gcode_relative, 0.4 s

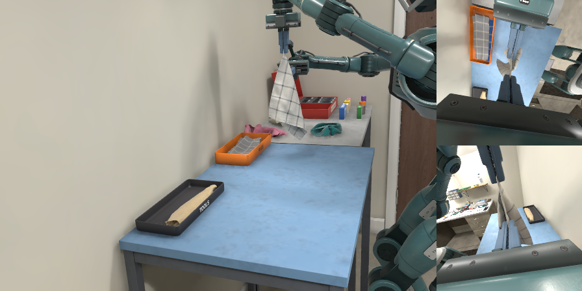R 510 -89 309, -2 99 -13, 100 2 0, 2. L 509 -50 399, 0 0 -100, -100 1 0, 2. Base. Camera 125 1398 499, 40 -87 -28, -92 -40 -7

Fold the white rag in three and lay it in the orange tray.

T1 G91 G1 X0.0 Y0.0 Z0.0 A0.0 B0.0 C0.0 S0.2
T2 G91 G1 X0.0 Y0.0 Z0.0 A0.0 B0.0 C0.0 S0.0
